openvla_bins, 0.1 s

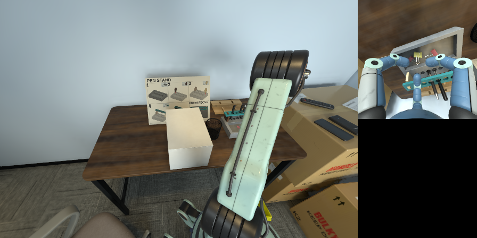R 446 5 770, -3 71 71, -75 -48 45, 38, tips 0 -27 133, 24 13 132, -23 13 133. Base. Head -58 42. Camera 1384, 0 -74 -67

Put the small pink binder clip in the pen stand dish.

108 128 118 117 127 125 68 128 128 128 128 128 128 128 128 128 128 128 128 128 128
